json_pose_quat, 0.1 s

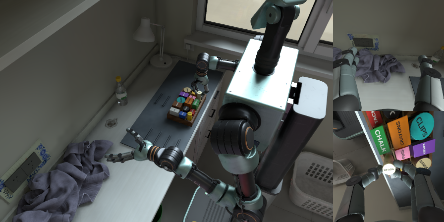R 359 -393 128, -1 -1 -100, 97 -26 0, 19, tips 0 -19 145, 12 18 146, -12 16 147. L 482 247 354, 98 0 -19, 0 -100 0, 126, tips 0 75 145, 12 -74 147, -12 -74 147. Base. Camera 48 699 1210, 29 -60 -74, -90 -43 -1
{"right": {"position": [0.359, -0.393, 0.128], "rotation": [0.002, 0.793, 0.609, -0.005], "gripper": 0.019, "thumb": [0.000, -0.019, 0.145], "index": [0.012, 0.018, 0.146], "middle": [-0.012, 0.016, 0.147]}, "left": {"position": [0.482, 0.247, 0.354], "rotation": [0.002, 0.772, 0.000, 0.635], "gripper": 0.126, "thumb": [0.000, 0.075, 0.145], "index": [0.012, -0.074, 0.147], "middle": [-0.012, -0.074, 0.147]}, "base": [0.000, 0.000, 0.000]}

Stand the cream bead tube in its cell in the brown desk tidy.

{"right": {"position": [0.359, -0.393, 0.113], "rotation": [0.003, 0.793, 0.609, -0.005], "gripper": 0.004, "thumb": [0.000, -0.008, 0.141], "index": [0.012, 0.010, 0.144], "middle": [-0.012, 0.007, 0.144]}, "left": {"rotation": [0.002, 0.772, 0.000, 0.636]}}
